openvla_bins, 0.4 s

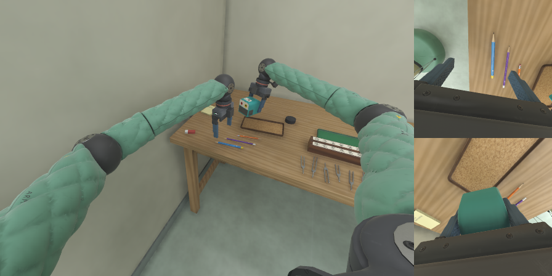R 259 -171 989, -18 83 52, 53 53 -66, 74. L 75 -44 841, 4 80 60, 57 -51 64, 110. Camera 609, 0 -78 -62

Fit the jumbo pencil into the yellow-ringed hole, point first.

128 128 127 128 128 128 147 159 112 124 130 96 110 255
